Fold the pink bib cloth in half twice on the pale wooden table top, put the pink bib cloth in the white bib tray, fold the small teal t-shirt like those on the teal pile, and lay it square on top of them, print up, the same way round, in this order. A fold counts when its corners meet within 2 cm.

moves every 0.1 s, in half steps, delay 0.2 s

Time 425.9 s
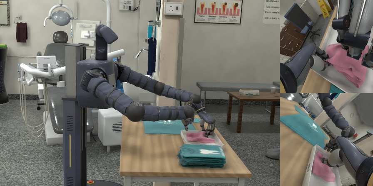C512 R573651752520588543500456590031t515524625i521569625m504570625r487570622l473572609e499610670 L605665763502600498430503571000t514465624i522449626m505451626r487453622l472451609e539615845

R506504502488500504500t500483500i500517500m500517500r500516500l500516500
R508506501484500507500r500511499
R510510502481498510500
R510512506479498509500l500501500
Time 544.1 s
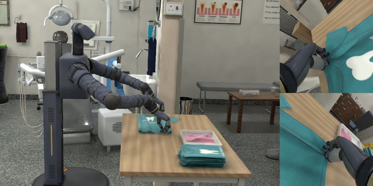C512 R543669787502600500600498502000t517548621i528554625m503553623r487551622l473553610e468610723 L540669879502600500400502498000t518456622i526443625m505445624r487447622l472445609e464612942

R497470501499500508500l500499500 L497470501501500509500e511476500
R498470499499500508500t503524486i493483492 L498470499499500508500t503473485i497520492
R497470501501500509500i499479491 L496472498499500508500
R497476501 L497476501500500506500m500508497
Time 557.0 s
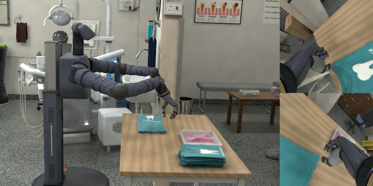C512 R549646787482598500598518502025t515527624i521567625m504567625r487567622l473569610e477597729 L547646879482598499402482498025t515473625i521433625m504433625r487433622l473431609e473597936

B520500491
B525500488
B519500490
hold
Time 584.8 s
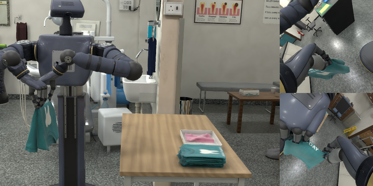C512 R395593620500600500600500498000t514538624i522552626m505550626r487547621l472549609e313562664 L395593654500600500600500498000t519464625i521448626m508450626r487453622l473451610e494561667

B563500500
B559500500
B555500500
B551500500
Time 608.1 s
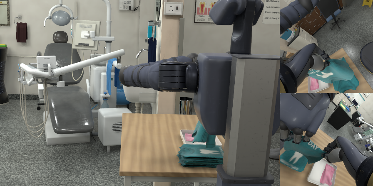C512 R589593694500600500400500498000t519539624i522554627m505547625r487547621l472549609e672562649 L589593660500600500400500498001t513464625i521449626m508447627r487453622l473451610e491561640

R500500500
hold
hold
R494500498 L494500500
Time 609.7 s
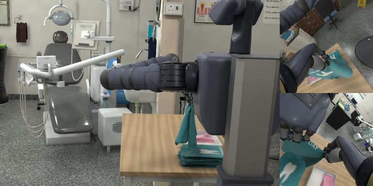C512 R562595692500600500400500502000t519539624i522554627m505547625r487547621l472549609e652561653 L561594658501600500400501502001t513464625i521449626m508447627r487453622l473451610e470562622

R442504500 L441504502499502502500
R444504501 L441506502
R443506503e445488497 L440506504
R445506503e448478496 L445506503
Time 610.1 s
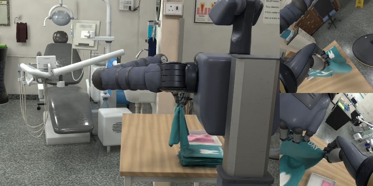C512 R549596692500600500400500502000t519539624i522554627m505547625r487547621l472549609e639560654 L548596658500600500400500503001t513464625i521449626m508447627r487453622l473451610e463561614

R452504502e452478496 L451506504
R462504502500502500500e461482495 L462504502
R473502502e472486495 L473502502
R485500500e484488498 L484500502
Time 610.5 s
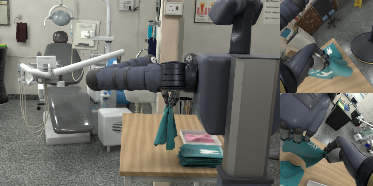C512 R538597693501600500400501503000t519539624i522554627m505547625r487547621l472549609e628555653 L537597659500600500400500503001t513464625i521449626m508447627r487453622l473451610e459560607

R496500500e494496500
L500500500
L503500499502500501500
hold
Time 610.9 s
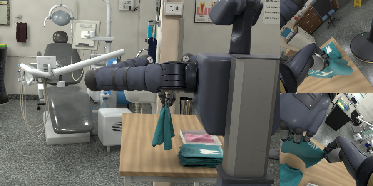C512 R536597693500600500400500503000t519539624i522554627m505547625r487547621l472549609e626554652 L535597660500600499400500503001t513464625i521449626m508447627r487453622l473451610e459560606

hold
hold
R500500500
R500502500 L500502500
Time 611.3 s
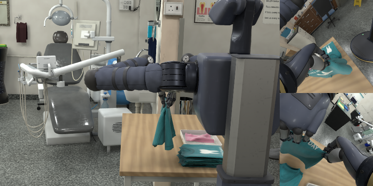C512 R536597693500600500400500503000t519539624i522554627m505547625r487547621l472549609e626554652 L535597659500600500400500503001t513464625i521449626m508447627r487453622l473451610e459560606

R500512500e500512500 L500512500e500512500
R500528500e500530500 L500528500e500530500
R500542500e500542500 L500542500e500542500
R500548500e502546501 L500548500e500546500
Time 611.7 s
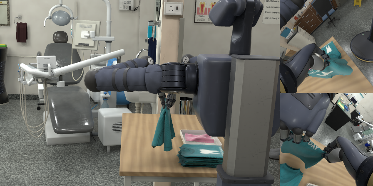C512 R536600693500600500400500503000t519539624i522554627m505547625r487547621l472549609e626557652 L535600659500600500400500503001t513464625i521449626m508447627r487453622l473451610e459563606

R500548500e502546501 L500546500e500546500
R501538498e500542500 L500538500e500542500
R501522498e500526500 L500522500e500528500
hold
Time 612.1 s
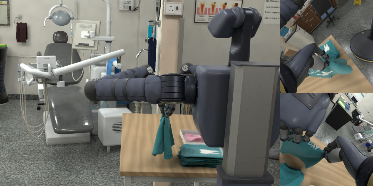C512 R536611693500600500400500503000t519539624i522554627m505547625r487547621l472549609e626567652 L535611659500600500400500503001t513464625i521449626m508447627r487453622l473451610e459573606

hold
hold
hold
hold
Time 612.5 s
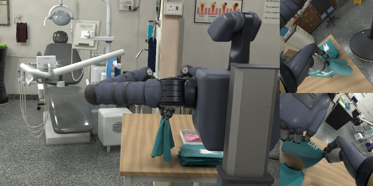C512 R536611693500600500400500503000t519539624i522554627m505547625r487547621l472549609e626568652 L535611659500600500400500503001t513464625i521449626m508447627r487453622l473451610e459574606

hold
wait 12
R506502502 L506502500
R512504503501500503500e516500504 L513504501
R518506503e524498505 L518506503499502502500
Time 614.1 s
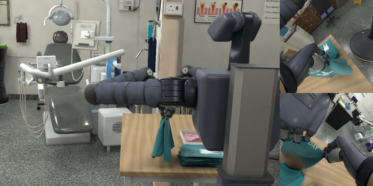C512 R536612693500600500400500503000t519539624i522554627m505547625r487547621l472549609e626568652 L535612660500600500400500503001t513464625i521449626m508447627r487453622l473451610e459574606

R524506505500500504500e530500506 L523508503500502504500
R528508505500500506500e534506507 L528510505500500506500
R531508504500500504500e540510503 L533508505500500504500
R533506503500500506500e542510504 L533506503501500507500
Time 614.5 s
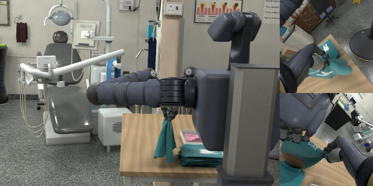C512 R541613694497600500400497503000t519539624i522554627m505547625r487547621l472549609e633569654 L540614660497600500400497504001t513464625i521449626m508447627r487453622l473451610e461575611

R534506501499500508500 L535506499501500509500
R536506502501500509500 L535504499501500509500
R536502502500498511500 L534502501501500509500
R537502500500498511500 L537502500500500511500
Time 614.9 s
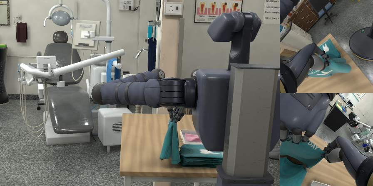C512 R548615695491600501400491504000t519539624i522554627m505547625r487547621l472549609e643572654 L547615661491600500400491504001t513464625i521449626m508447627r487453622l473451610e466576617

R535504499500500511500 L537502500500500511500
R535502499500500511500 L535502499502500512500
R535504499499500513500 L535502499502500512500
R535504499500500511500 L536504497500500511500
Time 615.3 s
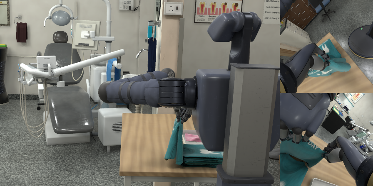C512 R556615695483599501402483503000t519539624i522555627m505547625r487547621l472549609e654576653 L555615661483599501402483504001t513464625i521449626m508447627r487453622l473451610e472576625

R535506499500500511500 L535506499500500511500
R533506498500500511500 L533506498501500509500e535488531
R533508498499500508500 L531508498501500509500e534488529
R533508498501500509500 L531508498501500509500e536494528
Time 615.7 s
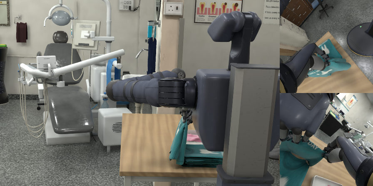C512 R563617695475597501403475503000t519539624i522555627m505547625r487547621l472549609e663581650 L562617661475597501403475504001t513464625i521449626m508447627r487453622l473451610e480575632

R533512498500502511500 L531510498501502509500e537500526
R533514498500502511500 L533512498501502509500
R533514498500500511500 L533514498500500511500
R533516498501500509500 L531516498502500512500
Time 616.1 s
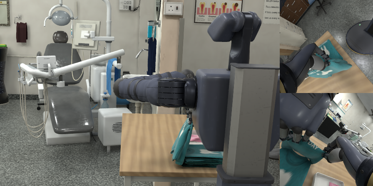C512 R570619694467594502406467504000t519539624i522555627m505547625r487547621l472549609e671586647 L569619660468595501405468505001t513464625i521449626m508447627r487453622l473451610e488574638

R531516498501500509500 L529516497503502510500
R528514496499500508500 L526514495501502507500
R523512496500500506500 L523512496501500507500
R516510498500500506500 L518510499500500506500
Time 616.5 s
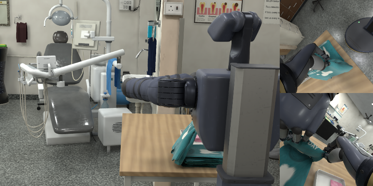C512 R577622694461592502408461504000t519539624i522555627m505547625r487547621l472549609e677592642 L575622660461592502408461505001t513464625i521449626m508447627r487453622l473451610e496575643

R513508501 L512506498
L504504500
R501500498
hold
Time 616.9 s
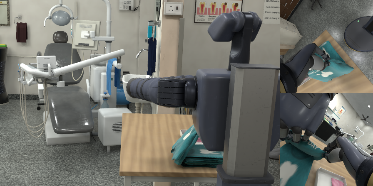C512 R580624694458591502409458505000t519539624i522555627m505547625r487547621l472549609e679594640 L578624660458591502409458505001t513464625i521449626m508447627r487453622l473451610e500575644

hold
hold
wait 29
R504502500501500503500 L505502498501500503500
R509506499 L512506498500500504500
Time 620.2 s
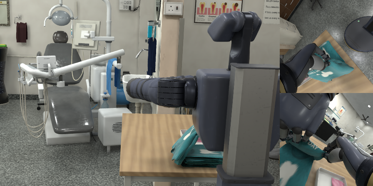C512 R580624693458591502409458504000t519539624i522555627m505547625r487547621l472549609e679594640 L578624660459591502409459505001t513464625i521449626m508447627r487453622l473451610e499575644

R516510498500500504500 L518508499500500504500
R522512498500500506500 L520512499500500506500
R527516498499500508500 L525516497500500506500
R527520498501500509500 L528520496501500509500
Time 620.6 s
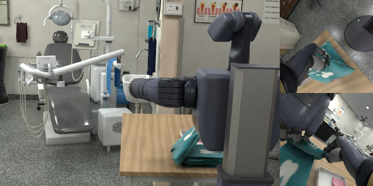C512 R583626693455589502411455504000t519539624i522555627m505547625r487547621l472549609e681597638 L581626659455589502411455505001t513464625i521449626m508447627r487453622l473451610e504575646

R529520499501500507500 L527520498501500509500
R529520499501500507500 L527520498501500507500
R527522498501500509500 L528520496501500507500
R525522497499500508500 L528520496501500509500
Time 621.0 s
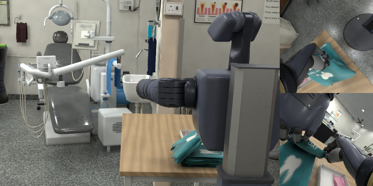C512 R589630693450587503414450504000t519540624i522555627m505547625r487547621l472549609e684601633 L587630659450586502414450505001t513464625i521449626m508447627r487453622l473451610e512577648

R527522498499500508500 L527522498501500509500
R527522498501500509500 L527524498501500507500
R526522495501500507500 L525522497501500507500
R525522497500500506500 L525522497501500507500
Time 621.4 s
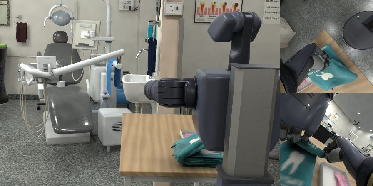C512 R594635692444583503417444504000t519540624i522555627m505547625r487547621l472549609e686606629 L593635658445583503417444505001t513464625i521449626m508447627r487453622l473451610e521578650

R525522497500500506500e507508488 L525522497500500504500
R523524496500500504500 L525522497500500504500
R524526499500500504500 L523524496500500504500
R522526498500500504500 L523526496500500504500
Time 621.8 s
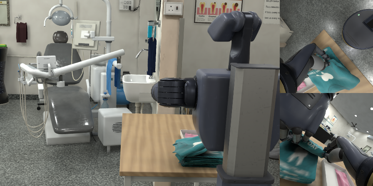C512 R600640692441580503420441504000t519540624i522555627m505547625r487547621l472549609e688609625 L598640658441580503420441504001t513464625i521449626m508447627r487453622l473451610e529580650

R522524498500500504500 L523524496500500504500
R521524496500500504500 L522524498500500504500
R519524497500500504500 L518522499500500504500
R516520498 L516520498501500503500
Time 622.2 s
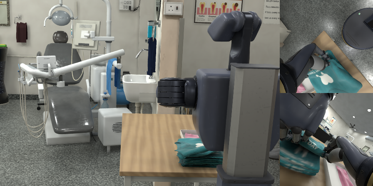C512 R604645691438578504422438504000t519540624i522555627m505547625r487547621l472549609e688612623 L603646657438578503422438504001t513464625i521449626m508447627r487453622l473451610e537583649

R512514498499498502500 L512516496501500503500e517518494
R509510499 L507510499e511522494
R504506500 L504504500
hold
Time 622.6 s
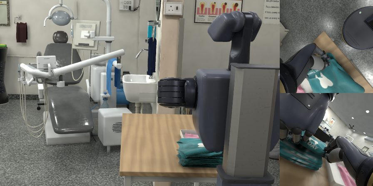C512 R607649691436577503423436504000t519540624i522555627m505547625r487547621l472549609e687613622 L605649657436577503423436504001t513464625i521449626m508447627r487453622l473451610e541587648

hold
hold
R504502500500500504500 L504500500
R509502499501500509500 L509502499501500503500
R515504500501500513500 L513504499500500504500
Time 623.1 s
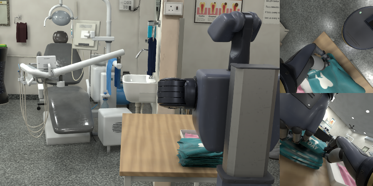C512 R608649691435576503424435504000t519540624i522555627m505547625r487547621l472549609e687614621 L606649657436577503423436504001t513464625i521449626m508447627r487453622l473451610e541587648

R520508499501500518500 L518504499500500506500
R522510498502500522500 L522504498500500506500
R525510497501500524500 L524504499501500507500e535510488
R525510497502500522500 L522504498501500507500e534516486
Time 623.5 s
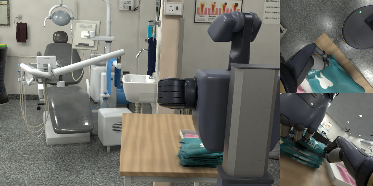C512 R611650691426567504433426503000t519540624i522555627m505547626r487547621l472549609e685617619 L610650657433574503426433504001t513464625i521449626m508447627r487453622l473451610e547587647

R520508498501500520500e476518497 L520504498e529514488
R515506500500500515500e475518498 L515502500501502503500
R509506499500500511500e481512499 L509502499501502503500
L504502500
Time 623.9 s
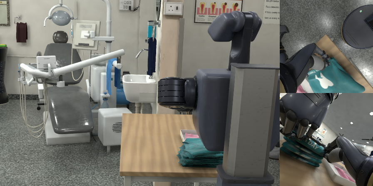C512 R616652690416555505445416503000t519540624i522555627m505547626r487547621l472549609e680621619 L614651657430572504429430504001t513464625i521449626m508447627r487453622l473451610e554590644

hold
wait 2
Rt500529485i497478490m500493495r500503501l499502500
Rt498510494i498494496m499507499r500509501l498510501
Rt496487500i499512499m498519500r498524501l498522501
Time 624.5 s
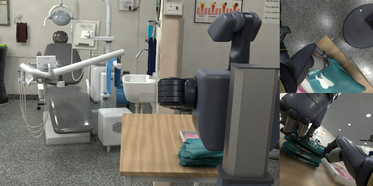C512 R616652690415553505447415503000t519540624i522556627m505548626r487547621l472549609e679622619 L614651657430571504429430504001t513464625i521449626m508447627r487453622l473451610e555590644

Rt496478501i499517499m499522501r499525500l500524500
Rt497474502i500518499m499519500r501519500
Rt499485501i500512499m500513500r502509499
Rt500495500i500504499l502504499
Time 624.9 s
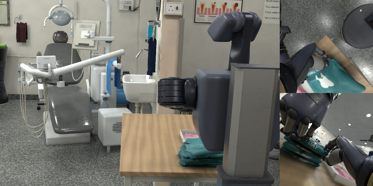C512 R616652690415553505447415503033t515523624i521571626m504569626r486573622l471573610e679622619 L614651657430571504429430504001t513464625i521449626m508447627r487453622l473451610e555590644

Rt500501500m500503500
hold
Rl500501500
hold
hold
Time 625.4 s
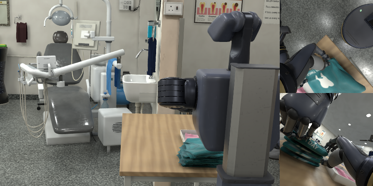C512 R616652690415553505447415503042t515518624i521576625m504575625r488576621l473578609e679622619 L614651657430571504429430504001t513464625i521449626m508447627r487453622l473451610e555590644

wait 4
R501500498
R500500496
R500500494
R500500489
R499500487
R497500486
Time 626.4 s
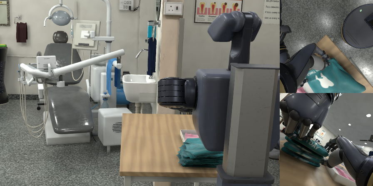C512 R616652689415553504447415503042t515518624i521576625m504575625r488576621l473578609e680622617 L614651657430571504429430504001t513464625i521449626m508447627r487453622l473451610e555590644

R496498488
R496500488
R496500490
R493500491
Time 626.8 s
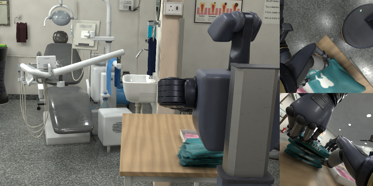C512 R616652686415553504447415503042t515518624i521576625m504575625r488576621l473578609e682623614 L614651657430571504429430504001t513464625i521449626m508447627r487453622l473451610e555590644

R492500493
R490500494
R489500495
R490500498
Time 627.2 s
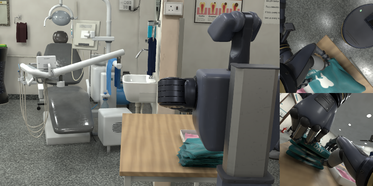C512 R614652684415553505447415503042t515518624i521576625m504575625r488576621l473578609e682624613 L614651657430571504429430504001t513464625i521449626m508447627r487453622l473451610e555590644

hold
R498500499
hold
hold
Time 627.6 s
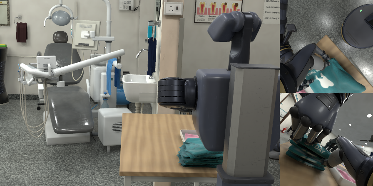C512 R613652684415553505447415503042t515518624i521576625m504575625r488576621l473578609e682625612 L614651657430571504429430504001t513464625i521449626m508447627r487453622l473451610e555590644

Rt500504500i500496500m500496500r500496500l500496500
R503498499t500505500m500495500r500495500l500495500
Rt500505500i500496500l500495500
Rt500504500i500496500m500495500r500495500l500495500
Rt500504500i500496500m500495500r500495500l500495500
Rt500504500i500496500m500495500l500495500
